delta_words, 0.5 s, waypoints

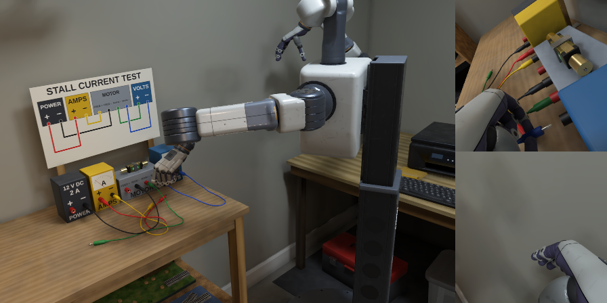R 260 243 1768, 0 100 0, -90 0 44, 96, tips 15 -12 123, 21 106 124, 4 106 125, -13 107 122, -28 104 102. L -251 582 1244, -13 99 3, 71 7 70, 0, tips 17 -36 105, 19 -55 107, 7 -45 63, -10 -42 57, -22 -41 51. Base. Camera 614, -2 35 94, 100 6 0

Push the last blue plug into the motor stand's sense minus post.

R right 0 L left 15 down 1 away 19 tipaway 1 ccw 2t504482489i504518487m500500500r500500500l500499499 B500500500
